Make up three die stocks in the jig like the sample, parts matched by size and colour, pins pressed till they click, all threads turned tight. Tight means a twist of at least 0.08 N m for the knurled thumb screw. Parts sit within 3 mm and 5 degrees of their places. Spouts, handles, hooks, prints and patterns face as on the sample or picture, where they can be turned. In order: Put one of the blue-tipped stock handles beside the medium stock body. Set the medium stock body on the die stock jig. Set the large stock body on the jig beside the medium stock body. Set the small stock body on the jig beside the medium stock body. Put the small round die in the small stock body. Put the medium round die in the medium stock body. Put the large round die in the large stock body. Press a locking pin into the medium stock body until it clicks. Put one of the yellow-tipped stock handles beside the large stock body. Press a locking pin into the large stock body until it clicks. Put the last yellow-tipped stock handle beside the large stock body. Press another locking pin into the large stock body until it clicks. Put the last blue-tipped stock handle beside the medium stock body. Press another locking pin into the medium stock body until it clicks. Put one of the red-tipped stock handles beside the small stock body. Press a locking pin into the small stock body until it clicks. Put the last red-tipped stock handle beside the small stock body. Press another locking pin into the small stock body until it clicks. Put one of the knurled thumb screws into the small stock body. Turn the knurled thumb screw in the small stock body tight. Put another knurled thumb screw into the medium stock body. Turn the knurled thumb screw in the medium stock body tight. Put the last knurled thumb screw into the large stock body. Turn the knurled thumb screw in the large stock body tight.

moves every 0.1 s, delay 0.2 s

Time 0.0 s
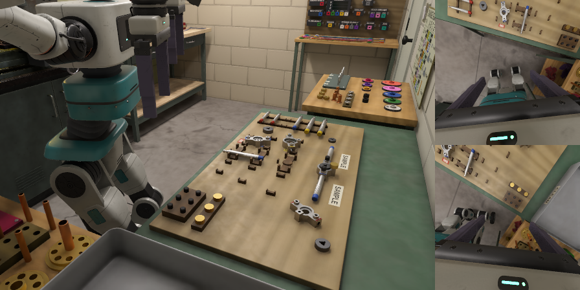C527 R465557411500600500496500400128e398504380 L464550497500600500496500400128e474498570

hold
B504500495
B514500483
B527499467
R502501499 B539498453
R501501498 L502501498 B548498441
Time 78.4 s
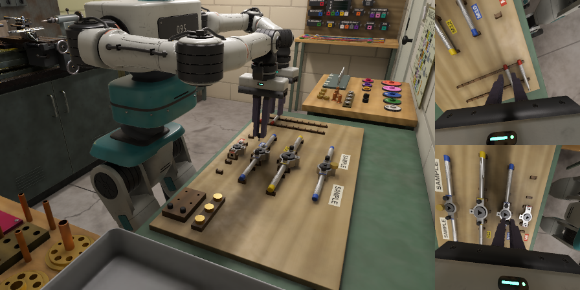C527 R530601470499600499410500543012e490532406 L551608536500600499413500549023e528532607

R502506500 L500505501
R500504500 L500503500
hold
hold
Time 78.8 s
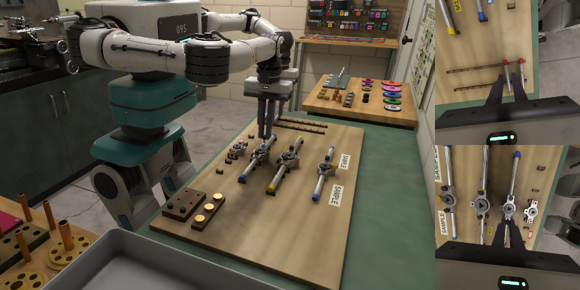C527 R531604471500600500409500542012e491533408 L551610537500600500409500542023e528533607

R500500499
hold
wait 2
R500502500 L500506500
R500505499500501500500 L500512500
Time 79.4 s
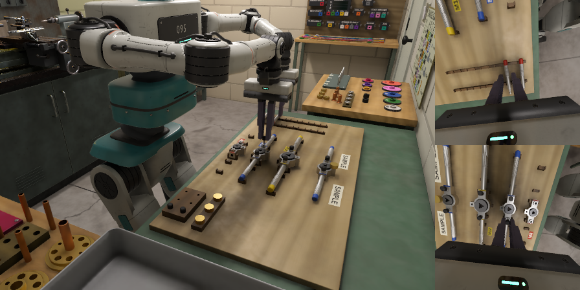C527 R531604471500600500409500542012e491534408 L551610537500600500409500542023e528533607

R500507499500507500500 L500513501
R500508500501515500500 L500510500500500500477
R500507500500518500500 L500506500
R500506500500517500500 L500503500
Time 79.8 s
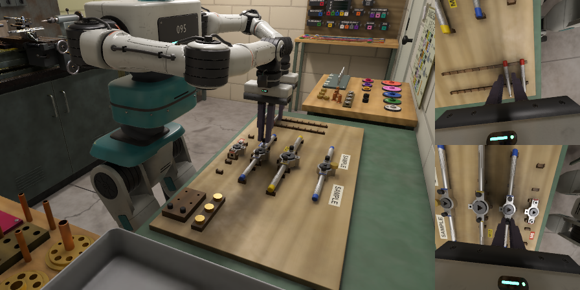C527 R531607471500600500415500552012e491535408 L551615537500600500409500542023e528534607

R500506500500511500500 L500502500
hold
hold
R500502500500500500510
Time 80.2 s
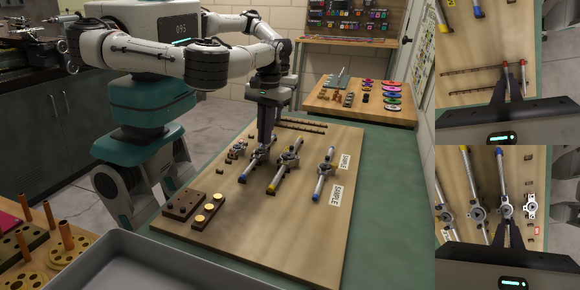C527 R531607471500600500424500565012e491536408 L551616537500600500409500542011e528534607

R500501500500500500507
hold
hold
hold
hold
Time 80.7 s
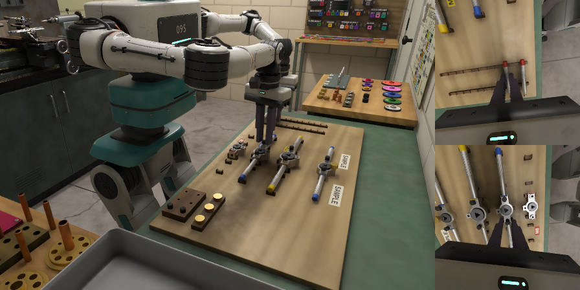C527 R531608471500600500424500566019e491536408 L551616537500600501409500542011e528534607

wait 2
R500495500
R500489500
R500489500 L500502500
R501494500500500500481
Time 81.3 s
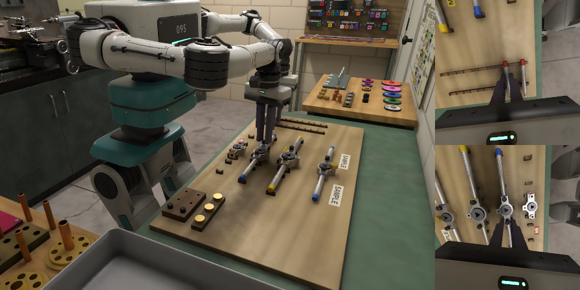C527 R531605471500600500424500566019e491534407 L551616537500600501409500542011e528534607

hold
R500501500
hold
hold
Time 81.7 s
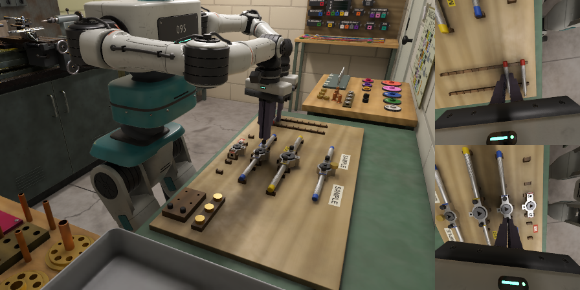C527 R531604471500600500424500565000e491534407 L551616537500600501409500542011e528534607

hold
R500503500
R500506500
R501508500
R501509500
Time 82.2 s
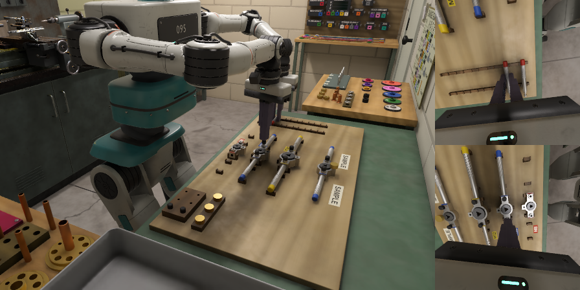C527 R531605471500600500424500566000e491534407 L551616537500600501409500542011e528534607

R500512500
R500514499
R500515499
R500514500
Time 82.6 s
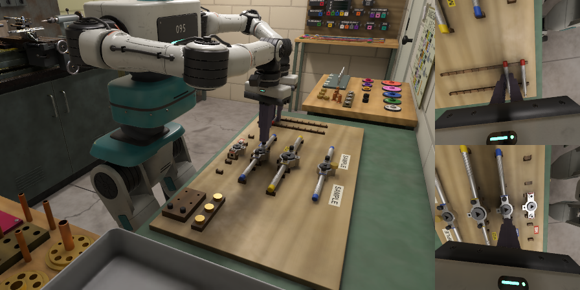C527 R531607471501600500424501565000e491535408 L551616537501600500409500542011e528534607

hold
hold
R500506500 L500494500
R500499499500500501523 L500487500500501501500
R497493495 L499482497500506500500
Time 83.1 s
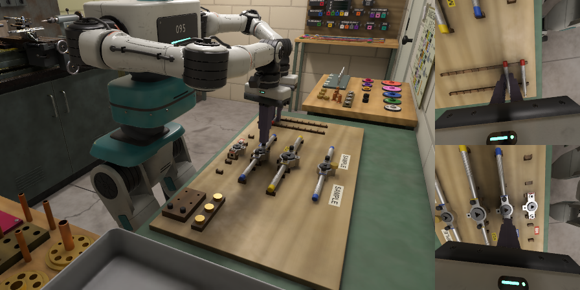C527 R531607471501600500424501565000e491535408 L551615537500600500409500542011e528534607

R492488489500499500500 L496482494500513500500
R484491479500498500500 L491488489500525500500
R477497469500497500500 L489495483500536500500e511496490
R471500461500496500500 L485499479500546500500e514496485
